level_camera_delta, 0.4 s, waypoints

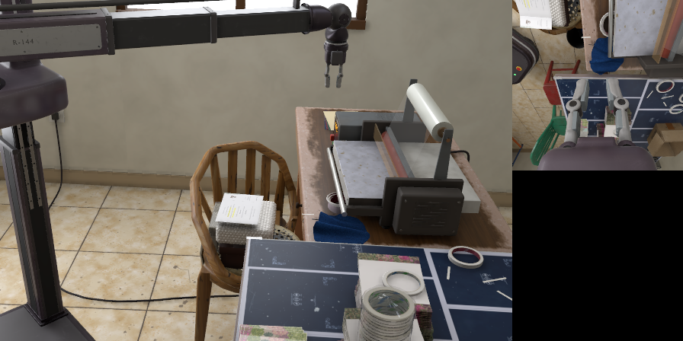R 241 590 1726, 1 100 0, 100 -1 0, 20. Camera 976, 1 46 89, 100 -3 0

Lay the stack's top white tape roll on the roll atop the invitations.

R500591500
